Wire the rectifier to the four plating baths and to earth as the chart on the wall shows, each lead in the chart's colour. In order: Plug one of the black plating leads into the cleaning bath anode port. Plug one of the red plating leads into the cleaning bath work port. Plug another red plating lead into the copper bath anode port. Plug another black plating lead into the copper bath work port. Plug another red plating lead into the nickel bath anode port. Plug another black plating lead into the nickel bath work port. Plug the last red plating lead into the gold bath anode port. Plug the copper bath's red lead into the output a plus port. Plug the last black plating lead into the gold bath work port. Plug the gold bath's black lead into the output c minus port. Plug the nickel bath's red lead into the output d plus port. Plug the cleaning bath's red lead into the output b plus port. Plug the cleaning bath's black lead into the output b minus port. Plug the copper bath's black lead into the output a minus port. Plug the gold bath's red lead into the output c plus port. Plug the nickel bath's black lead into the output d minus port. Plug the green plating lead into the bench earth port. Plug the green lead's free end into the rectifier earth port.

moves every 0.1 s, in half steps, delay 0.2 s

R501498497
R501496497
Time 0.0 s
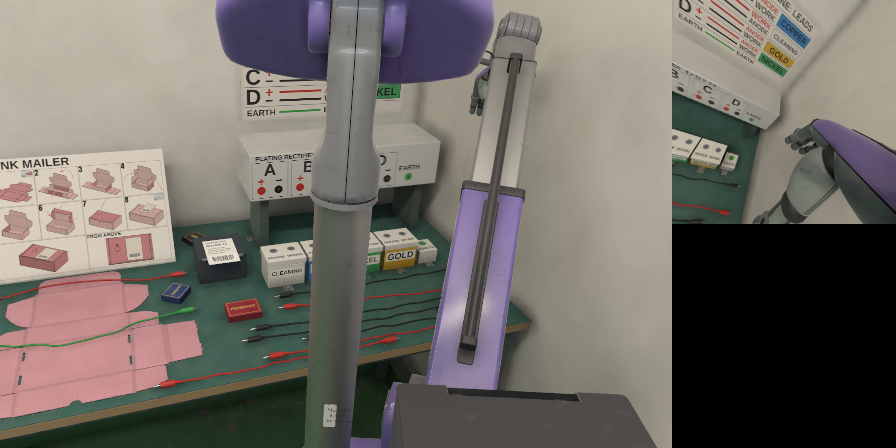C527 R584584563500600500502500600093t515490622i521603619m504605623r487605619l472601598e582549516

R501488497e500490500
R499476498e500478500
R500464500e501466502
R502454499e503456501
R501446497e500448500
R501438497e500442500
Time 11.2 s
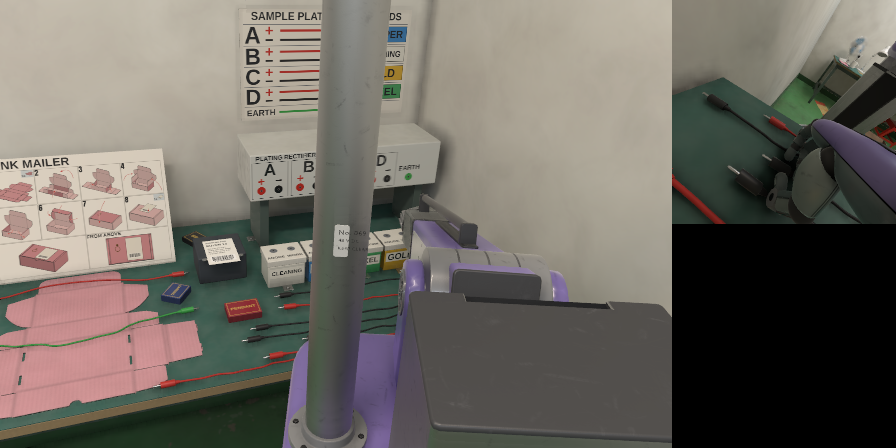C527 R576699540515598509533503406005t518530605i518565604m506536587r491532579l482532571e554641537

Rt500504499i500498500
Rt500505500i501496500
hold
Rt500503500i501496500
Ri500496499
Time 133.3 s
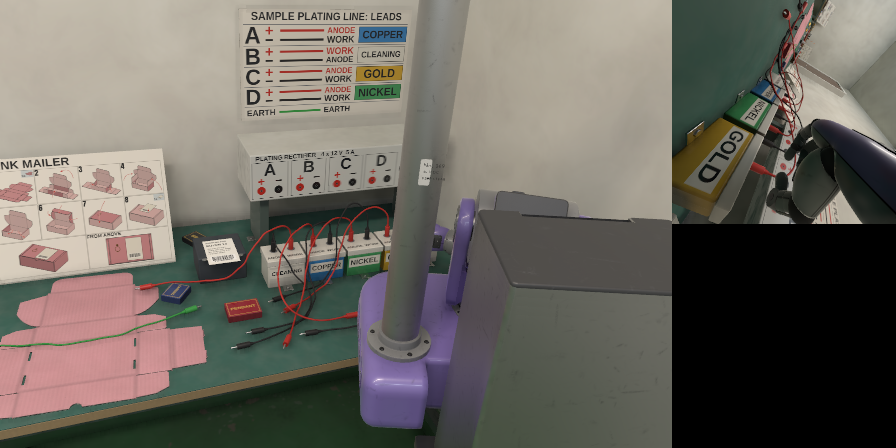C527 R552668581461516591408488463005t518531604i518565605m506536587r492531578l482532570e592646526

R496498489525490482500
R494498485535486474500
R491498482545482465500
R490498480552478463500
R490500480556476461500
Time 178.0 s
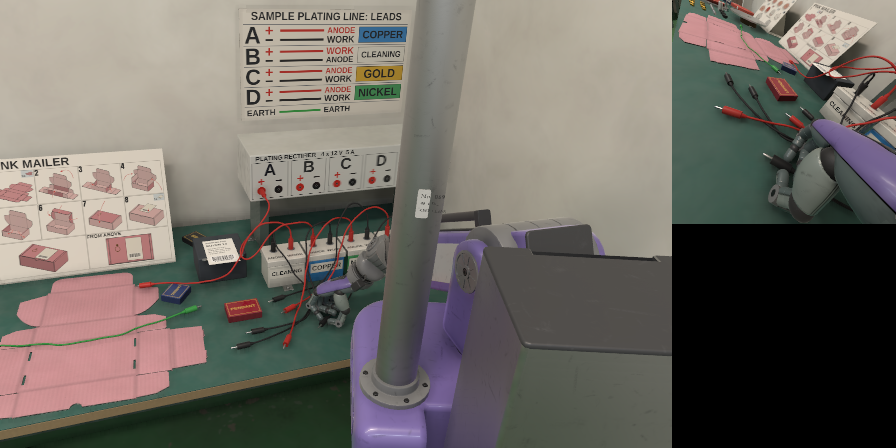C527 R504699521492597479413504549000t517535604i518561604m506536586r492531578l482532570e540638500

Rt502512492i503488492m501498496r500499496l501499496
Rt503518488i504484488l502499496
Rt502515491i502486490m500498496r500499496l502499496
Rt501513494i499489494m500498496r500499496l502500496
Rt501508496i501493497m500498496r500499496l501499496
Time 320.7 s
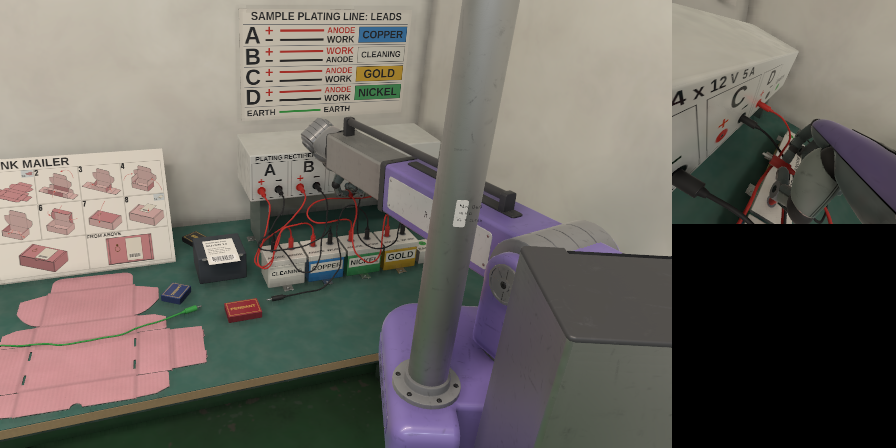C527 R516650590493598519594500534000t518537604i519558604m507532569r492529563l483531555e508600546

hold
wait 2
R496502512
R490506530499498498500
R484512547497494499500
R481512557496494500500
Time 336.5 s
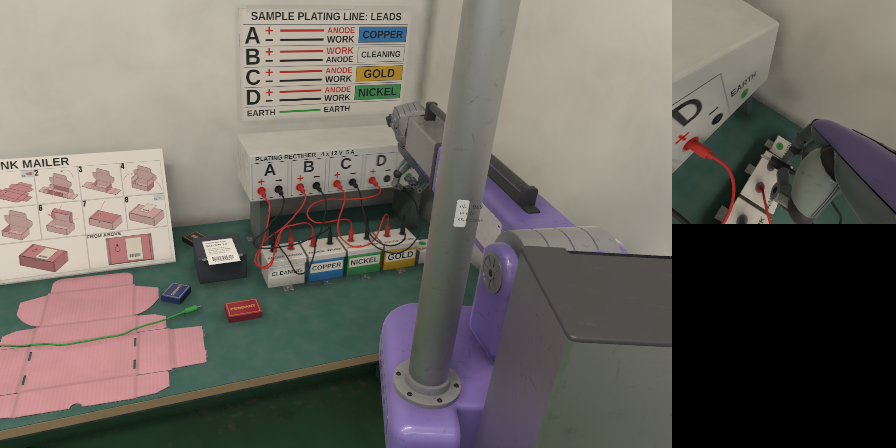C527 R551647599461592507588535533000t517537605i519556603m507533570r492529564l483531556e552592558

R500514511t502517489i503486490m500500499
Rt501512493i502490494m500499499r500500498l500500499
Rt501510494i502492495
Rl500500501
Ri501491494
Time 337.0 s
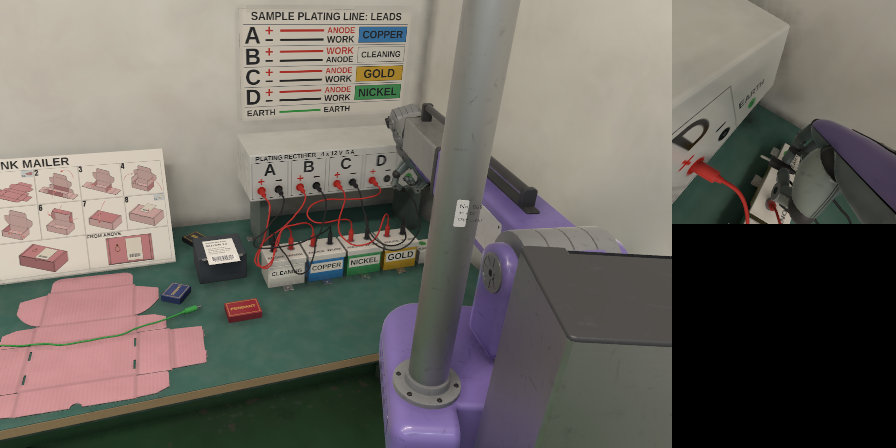C527 R551650603462592508589534532000t517537605i520557604m507532569r492529563l483531555e551595562

hold
hold
hold
hold
hold
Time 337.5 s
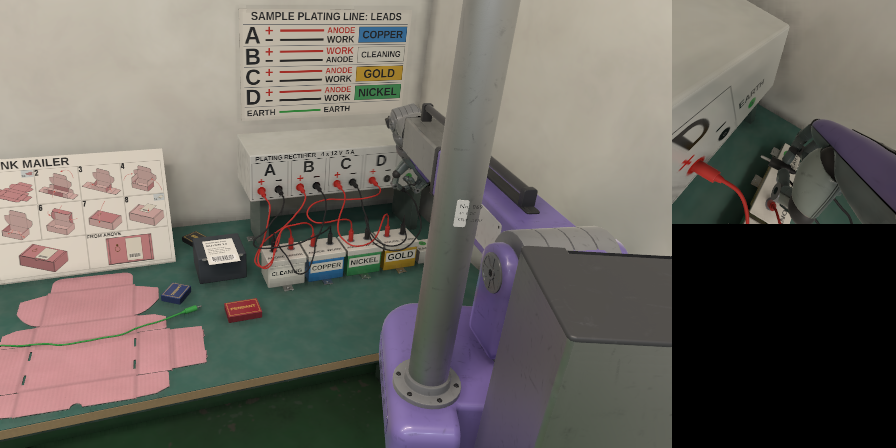C527 R551650603462592508589534532000t516537605i519557604m507532569r492529563l483531556e551595562

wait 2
R498500507500502500500
R495502519497504499500
R488508535496508495500
R483510545495510493500
R484510547495508493500
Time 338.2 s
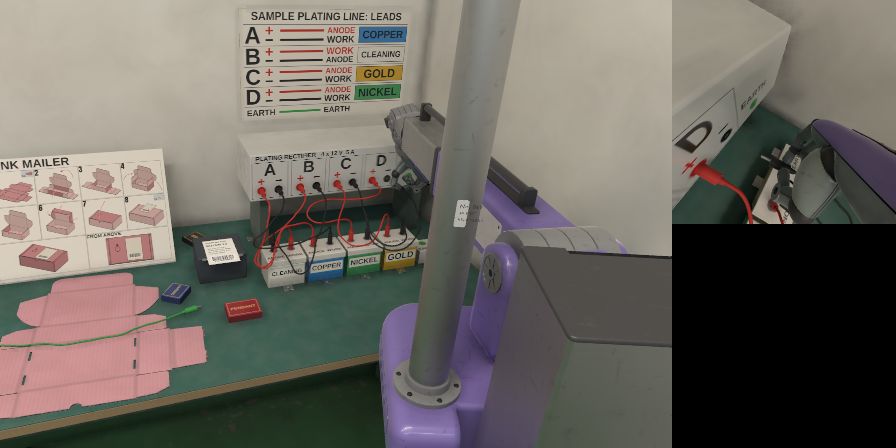C527 R550650606462592508589534530000t516537605i519557604m507532569r492529563l483531556e549595566

R487506539499506496500
R493502526t502512493i502489493m500501501
R495498515t502510494i502490494
R498496507500500500500
hold
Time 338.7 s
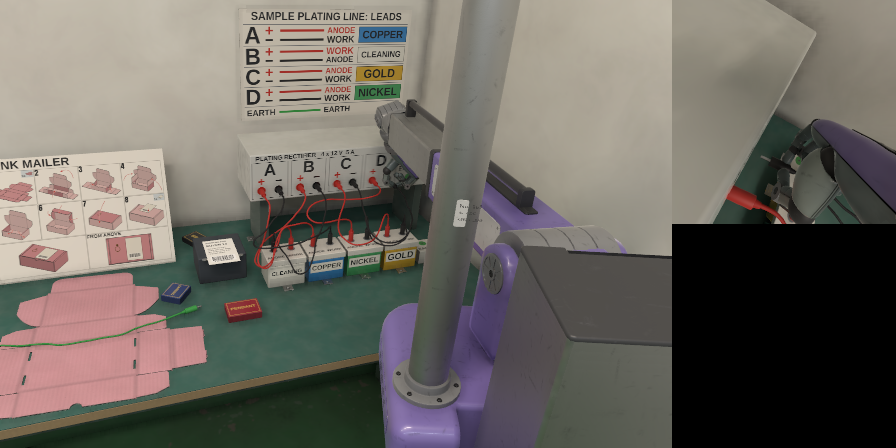C527 R546653615466594508592531524000t516537605i521557604m507532570r492529563l483531556e544597577

R503498497
R503498497
hold
hold
hold
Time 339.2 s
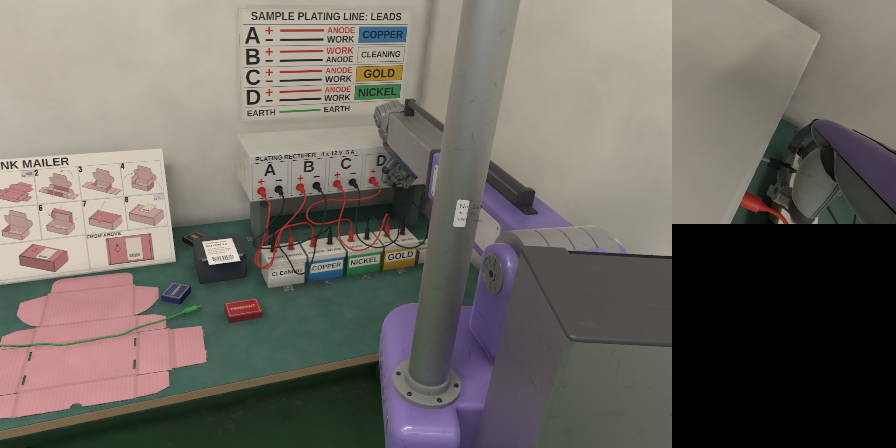C527 R546653616466594508592531524000t516537605i521557604m507533570r492529563l483531556e544597577

hold
R502498499499506503500
R501498502498510505500
R500498506498510505500
R499498509
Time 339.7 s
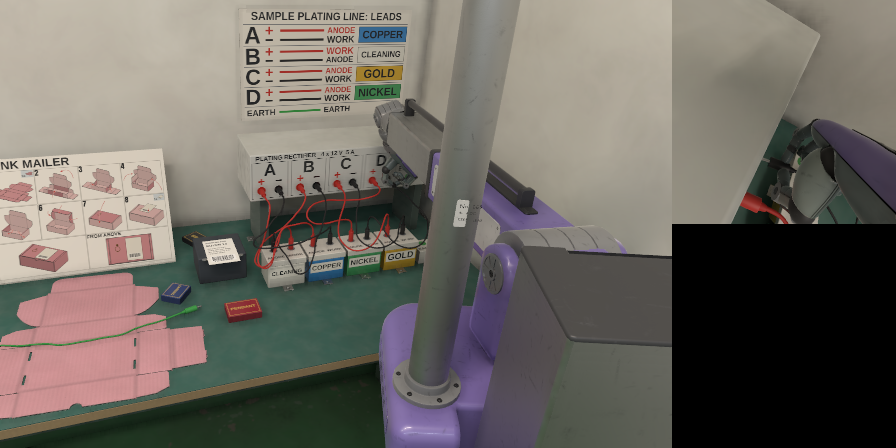C527 R546653616466594508592532522000t516537605i521557604m507533570r492529563l483531556e544597578

R497498510
R498498507t503510494
R500496504
Rt504512493i500489493
Rt504514491i501487491
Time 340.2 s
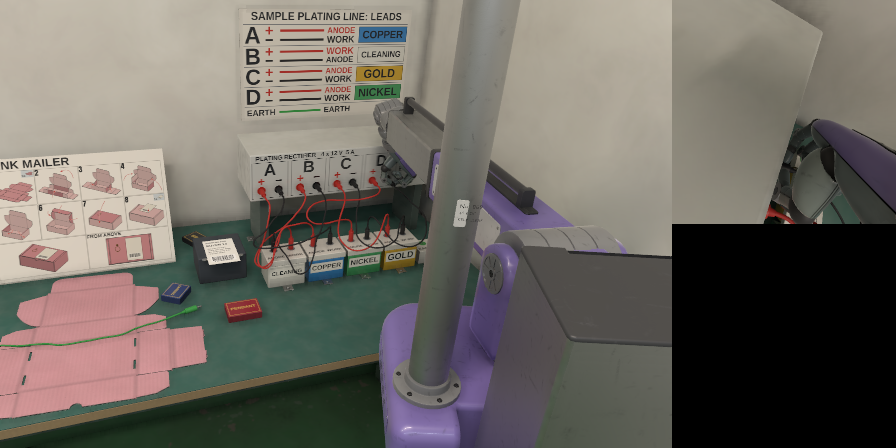C527 R545653618464593508592534518000t516537605i521557604m507533570r492529563l483531556e544597581

R500498500t504516489i501485489
Rt505518488i502484488
Rt505520486i503483487
R501498504i504483487
R500498506
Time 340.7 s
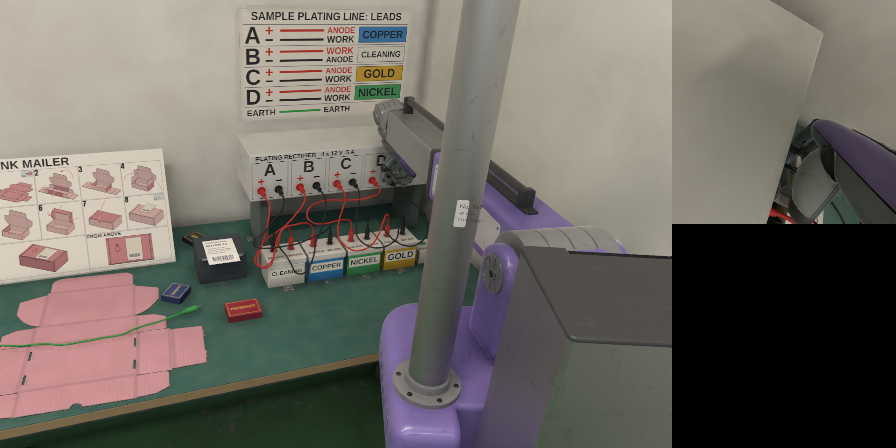C527 R545653618464593508592534519000t516537605i519557603m507533570r492529563l483531556e543597581

hold
hold
hold
R500498504498506501500t506522484i504482486
R497498510497510499500
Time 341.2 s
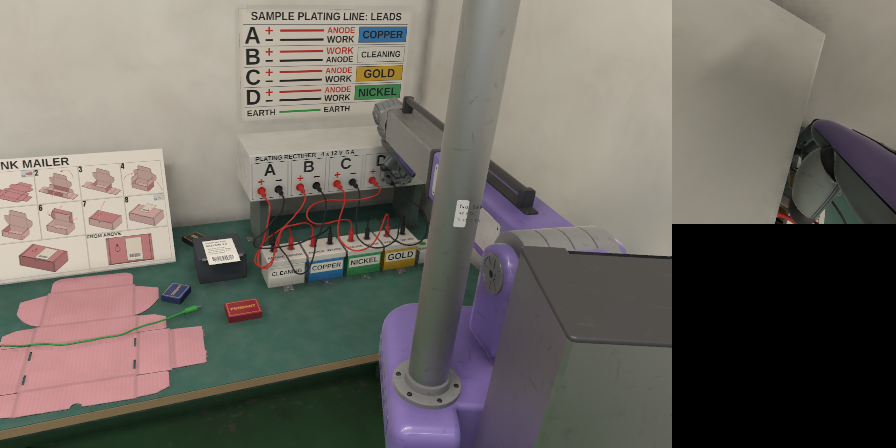C527 R545653619464593508592534519000t516537605i519556603m507533570r492529563l483531556e543597581

R497498514497512499500t506523483
R496498517497512499500i504481485
R494498517496512500500
R495500519496510500500
R497500514497506499500
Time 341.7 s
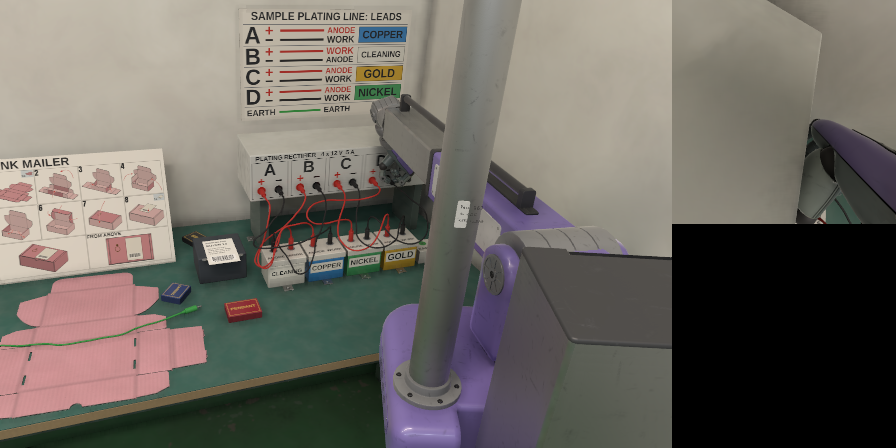C527 R544653621466594509594533509000t514537605i520557603m507533570r492529563l483531556e541596586

Rt507522484
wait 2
R498500507t504512493i502489493
Rt501500500i500501500r499500500l499500500
R500500504t501499500r499500500l499500500
R500500500r501500500l501500500
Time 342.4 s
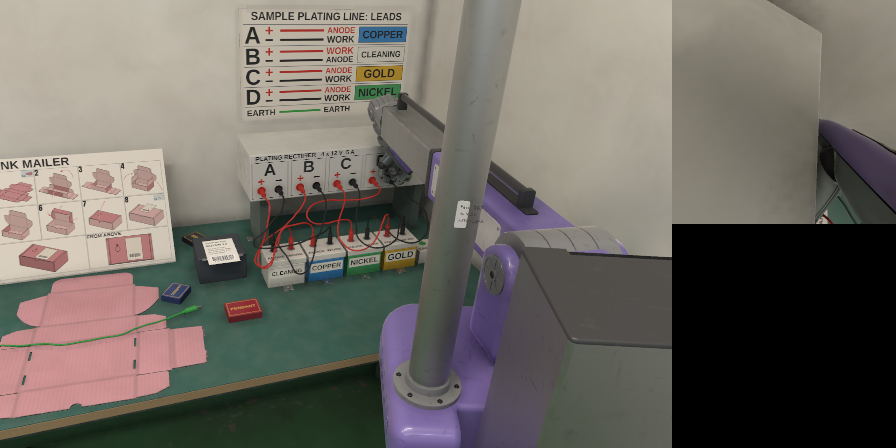C527 R544653621467594509594533506000t512537604i519557603m507533570r492529563l483531556e540596587

R503500497498500501500t502498500i500501500r501500500l501500500
R503498497m500500501r500500501l501500501
R503496497t501494501i499505502m500500502l500500502
R503492497t503492501i499508502m500501508r499501505l500500507
R507486495t504493501i498507502m500502509r499501505l500499508
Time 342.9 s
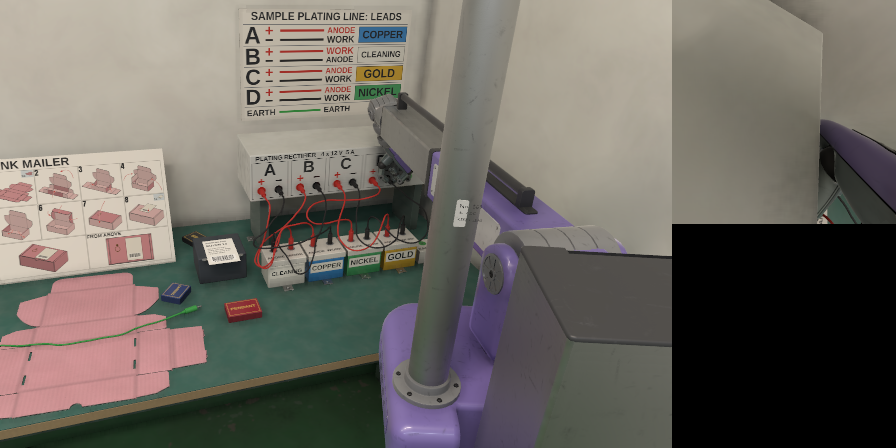C527 R544653622466594509594533506000t513535605i519559603m507533570r493528564l483531556e541596587

R510480492t504499498i499503500m500502509r499502510l500500506
R511470483502498499500m500502508l501500506
R507460474502494499500t501503499i500499500m500501503r500502507l501500505
R494454462504488499500i500499500m500501503r500501503l500500504
R474450450505478496500t500501500m499501503r500501502
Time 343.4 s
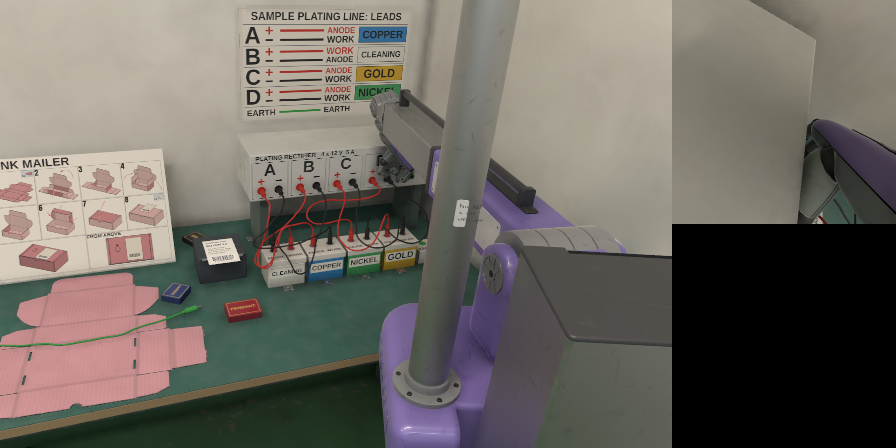C527 R545648620467594509594533507006t517529604i518566605m507535583r491530575l483531565e542592584

R446450437509466495500l500501502
R421456430510458492500m500501503
R404462424510452492500
R396470420509448490500l500501501
R393478417510444487500
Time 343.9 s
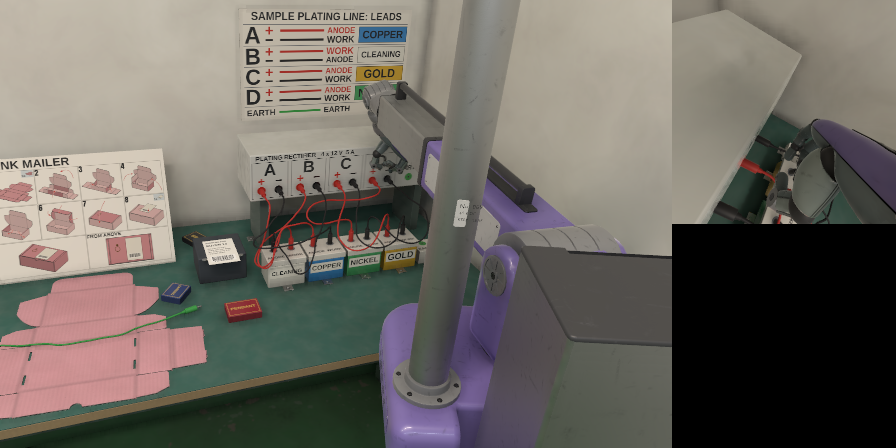C527 R534637606469595506591527532005t517531604i518565605m506536586r491532578l482531569e531584564

R391484418510444487500l500501501
R393492419508444486500l500501502
R391500418507444484500
R390510416507442484500
R391518418507444484500
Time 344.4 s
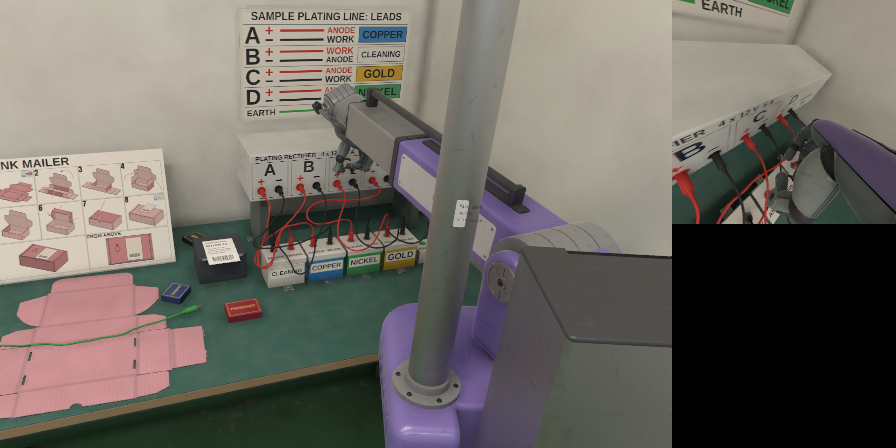C527 R508634586479598501569514571005t517531604i518565605m507536587r491532578l482532570e512584539

R393526419504444483500
R394532421504446481500
R394538421504446481500
R397544422504446481500
R399552423503446480500
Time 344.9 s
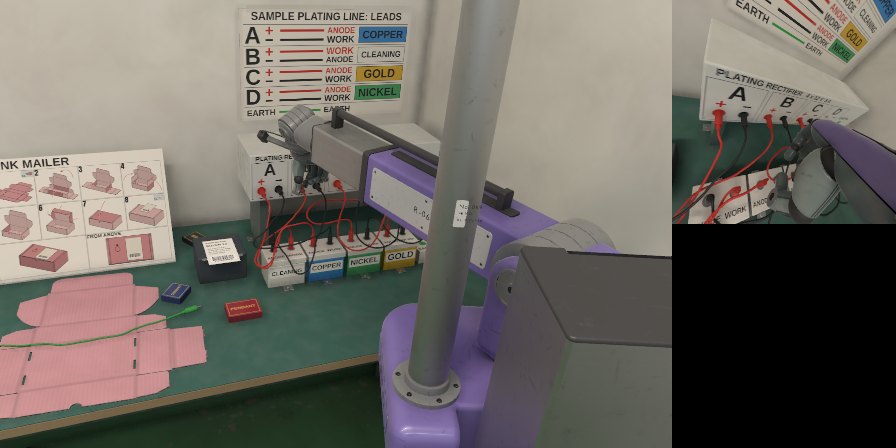C527 R481640567495600499529502596005t517531604i518565605m507536587r491532578l482532570e494591518

R402556424505448479500
R403562426505450479500
R405566427503452480500
R406574429502452478500
R409576430502452478500
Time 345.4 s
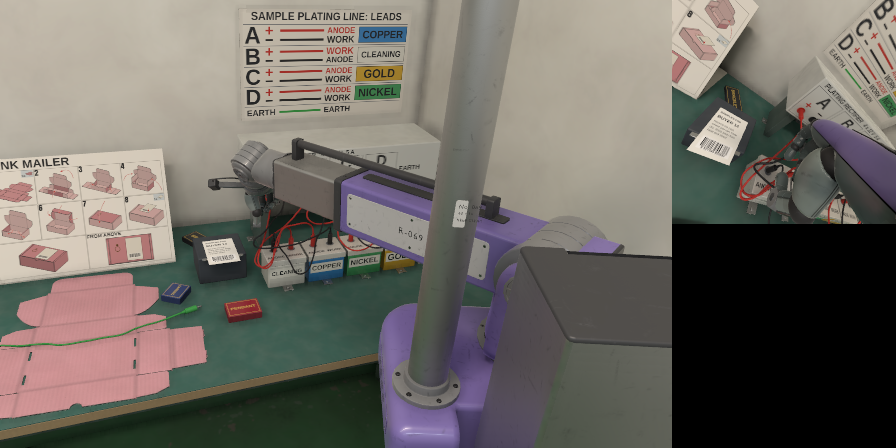C527 R457654548513599505485497599005t517531604i518565605m507536587r491532578l482532570e476604502

R412580433503454480500
R417582436504458481500
R430582446502464484500
R444580455501470487500
R462574470501480491500
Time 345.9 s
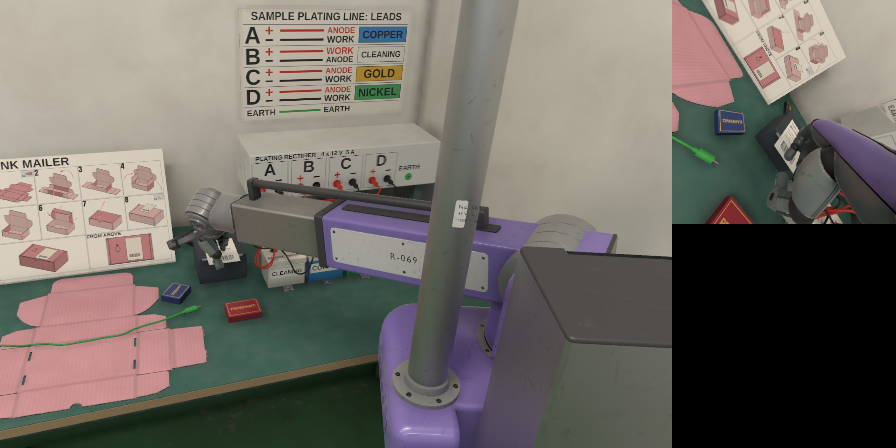C527 R436673532528595516449500586005t517531604i518565605m507536587r491532578l482532570e459621489

R478562481500488496500
R490542491499494498500
R497526497
R500510500
R503504501
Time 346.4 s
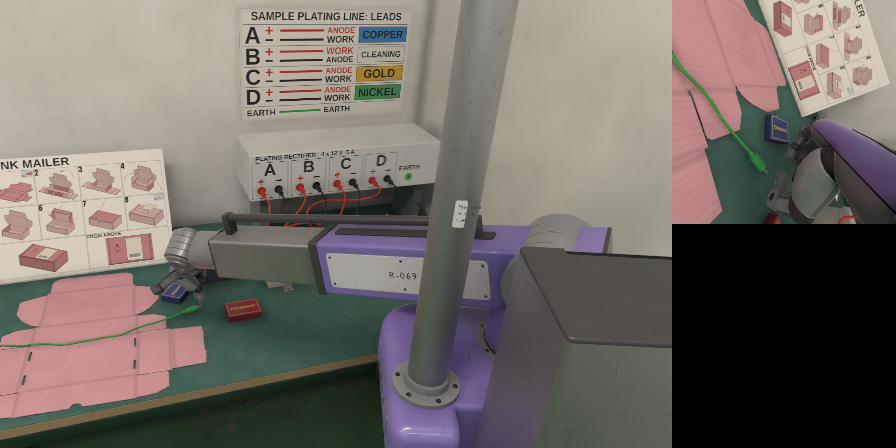C527 R428688527532593521438504579005t517531604i518565605m507536587r491532578l482532570e454633486

hold
hold
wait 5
R499502498
R494510496
R490520491502498499500
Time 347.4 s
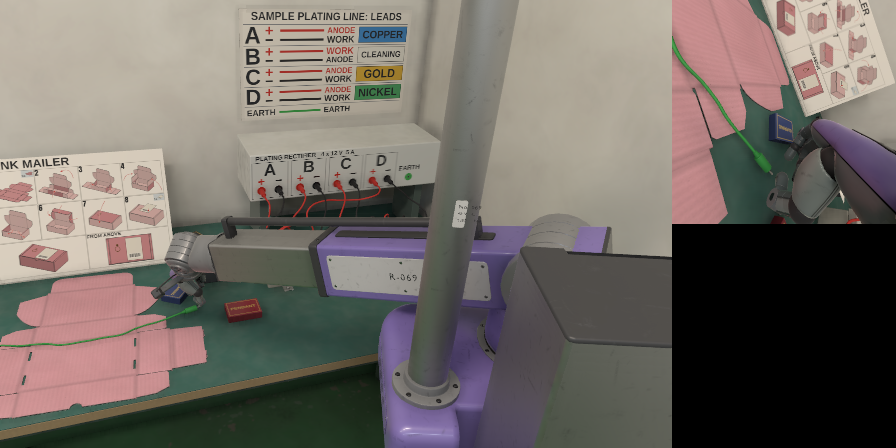C527 R428690527531593520438504579005t517531604i518565605m507536587r491532578l482532570e454634486

R487526488
R489526489
R492522495
R497518497
R501514497
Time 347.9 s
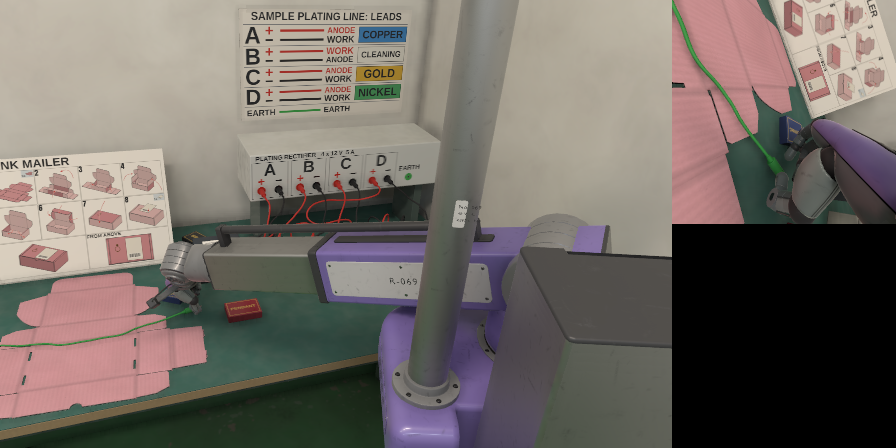C527 R426695525532592521438503578005t517531604i518565605m507536587r491532578l482532570e451639484

R503510497
R502506499
R502502499
hold
hold
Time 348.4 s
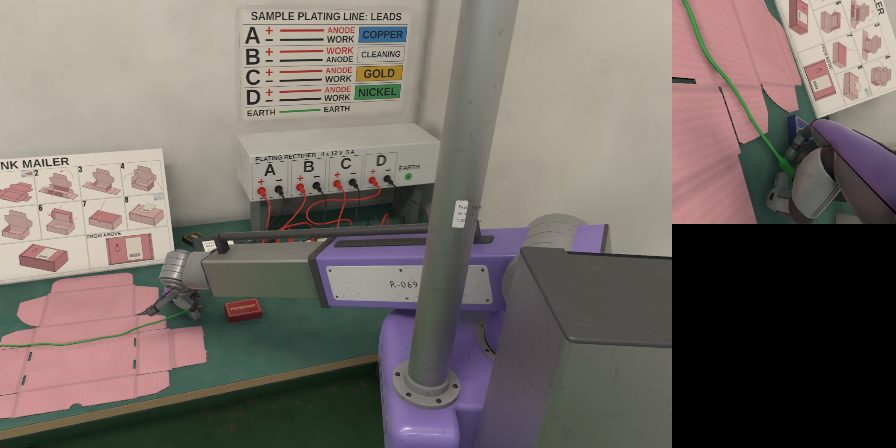C527 R425698525531592521438503578005t517531604i518565605m507536587r491532578l482532570e451641484

Rt500503500i500497500
Rt500505500i500495499
hold
R502500499i500495499
Ri500496499
Rt500498500i500500501
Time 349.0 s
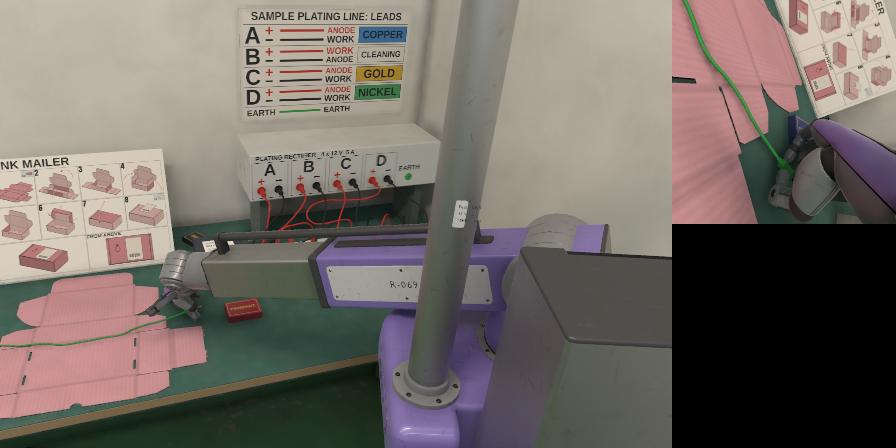C527 R425698525531593521438503578000t517535604i519561604m507536587r491532578l482532570e451641484

Rt501503497i501495497m500499498r500499498l501500499
Rt501510494i502490494m500498496r500499496l501499496
Rt502515491i503486490m500498496l502499496
Rt501512493i502489493m500498496r500499496l502499496
Rt501510495i501492496m500498496r500499496l502500496
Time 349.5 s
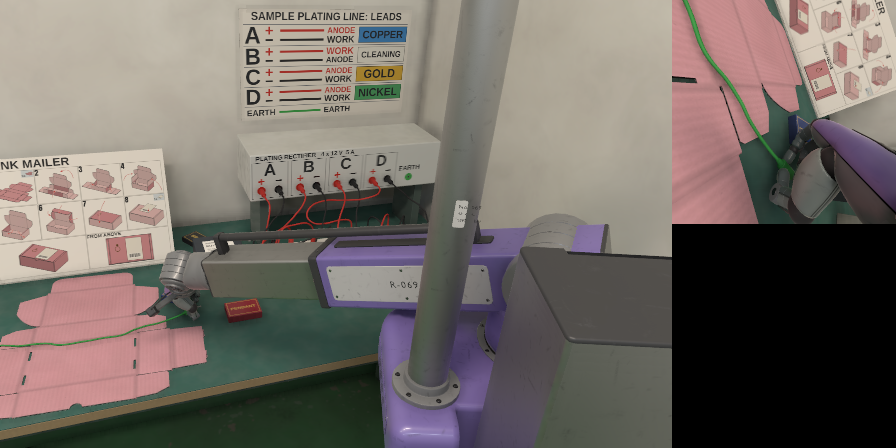C527 R425698524531593521438503578000t517536603i519557602m507535584r492531576l483531567e451641484

Rt501507497i499494498m500498496r500499496l501499496
R502496499i498494498m500499496r500499496l501499496
R502490499t502507496m500499496r500499496l500499496
R499478498m500499496r500499496
R496460495498500501500m500499496r500499496l500500498
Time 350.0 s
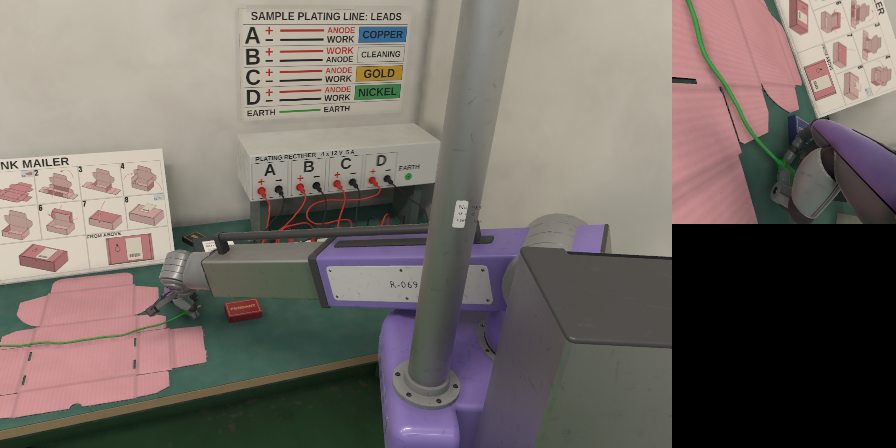C527 R425698524531593521438503578000t517537604i519558604m507532578r492530571l484530561e451641484

R494438490496502501500m500499496r500499496l500501498
R492418484m500500497r500500496
R490404480496504501500
R489396478496504501500t501508495i501493496m500501498r500500497l501501499
R494392472494506500500t502510494i502491495m500501498r500500497
